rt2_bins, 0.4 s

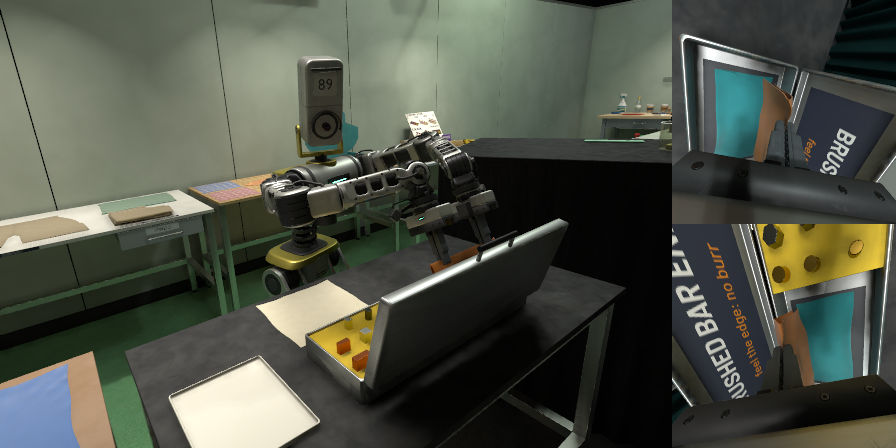R 562 -201 181, 44 -13 -89, -86 24 -46, 2. L 607 -43 181, 44 -12 -89, 86 -24 45, 2. Base. Camera 895 -1012 557, -59 74 -31, 79 61 -6

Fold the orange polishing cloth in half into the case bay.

0 144 123 109 127 123 128 255 144 123 110 126 122 128 255 128 128 128
